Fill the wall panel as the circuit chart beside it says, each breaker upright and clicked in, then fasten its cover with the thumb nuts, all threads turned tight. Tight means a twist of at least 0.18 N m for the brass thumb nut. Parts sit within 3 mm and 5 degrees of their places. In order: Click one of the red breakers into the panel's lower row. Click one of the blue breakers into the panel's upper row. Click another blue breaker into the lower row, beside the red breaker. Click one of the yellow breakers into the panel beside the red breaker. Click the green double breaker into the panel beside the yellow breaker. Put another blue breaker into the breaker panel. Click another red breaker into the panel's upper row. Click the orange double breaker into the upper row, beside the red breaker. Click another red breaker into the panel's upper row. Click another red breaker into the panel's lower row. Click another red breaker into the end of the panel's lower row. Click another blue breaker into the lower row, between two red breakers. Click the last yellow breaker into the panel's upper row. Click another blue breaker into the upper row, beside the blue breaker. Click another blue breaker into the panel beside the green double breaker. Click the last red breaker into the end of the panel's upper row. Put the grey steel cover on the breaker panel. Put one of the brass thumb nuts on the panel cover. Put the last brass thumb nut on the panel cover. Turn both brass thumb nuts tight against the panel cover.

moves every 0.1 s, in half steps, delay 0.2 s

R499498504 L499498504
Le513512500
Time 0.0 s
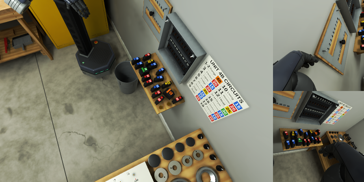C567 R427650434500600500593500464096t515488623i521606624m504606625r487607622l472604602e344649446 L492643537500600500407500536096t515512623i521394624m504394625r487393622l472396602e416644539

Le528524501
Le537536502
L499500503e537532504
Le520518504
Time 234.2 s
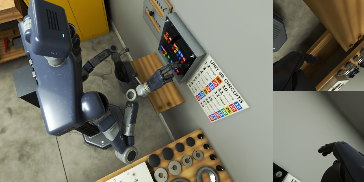C567 R552659346594502533501400503096t515487623i523606624m506607625r490540566l478539560e494716256 L491752387534481408478403512096t515512623i523396625m506394625r490460566l478461559e410737384

L486550467490490539500
L476568455489488553500e478494478
L462582445488486563500e471492478
L445596439491484573500e466490474
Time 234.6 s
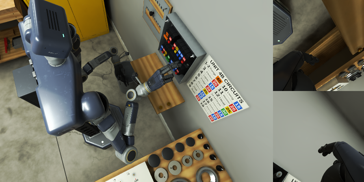C567 R552659346594502533501400503096t515487623i523606624m506607625r490540566l478539560e494716256 L490759383541483410495401516096t515512623i523396625m506394625r490460566l478461559e408737381

L423606436497484582500e459488474
L400610437501484589500e453486480
L379608445508484590500e448482484
L362602455516484588500e445480489
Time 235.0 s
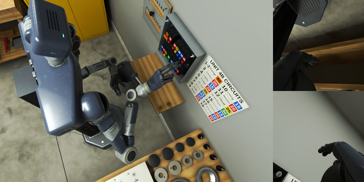C567 R552659346594502533501400503096t515487623i523606624m506607625r490540566l478539560e494716256 L478781370555504417545414525096t515512623i523396625m506394625r490460566l478461559e400735375

L349592468523486585500e444480496
L344580484527488577500e446480502
L349564499530490568500e451480506
L363548509529492558500e457482511
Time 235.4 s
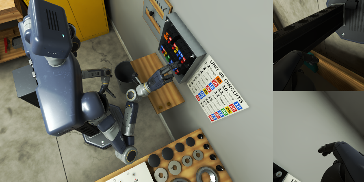C567 R552659346594502533501400503096t515487623i523606624m506607625r490540566l478539560e494716256 L448805360547549426586457527096t515512623i523396625m506394625r490460566l478461559e388730373

L385534517527494546500e466484512
L413522518523496535500e474488509
L441512512516498522500e484492508
L471506508508500512500
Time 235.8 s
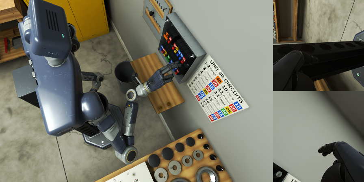C567 R552659346594502533501400503096t515487623i523606624m506607625r490540566l478539560e494716256 L418818362524579443596492528096t515512623i523396625m506394625r490460566l478461559e379726374

hold
hold
hold
hold
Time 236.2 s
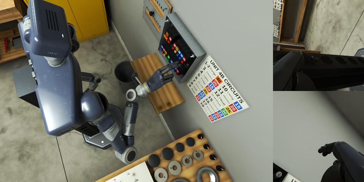C567 R552659346594502533501400503096t515487623i523606624m506607625r490540566l478539560e494716256 L409820364515585449596500528096t515512623i523396625m506394625r490460566l478461559e377725375

hold
hold
L500500500
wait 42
Re487516511
Re468536524
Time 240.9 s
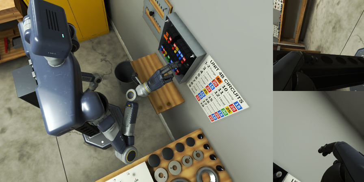C567 R552659346594502533501400503096t515487623i523606624m506607625r490540566l478539560e494716256 L410820364515585449596500528096t515512623i523396625m506394625r490460566l478461559e377725375

Re456544532
Re453540535
Re454538537
Re454534539
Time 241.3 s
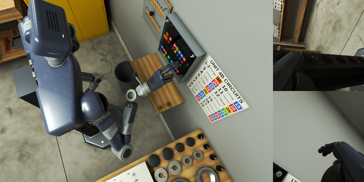C567 R552659346594502533501400503096t515487623i523606624m506607625r490540566l478539560e488723261 L410820364515585449596500528096t515512623i523396625m506394625r490460566l478461559e377725375

hold
Re488508513
hold
hold
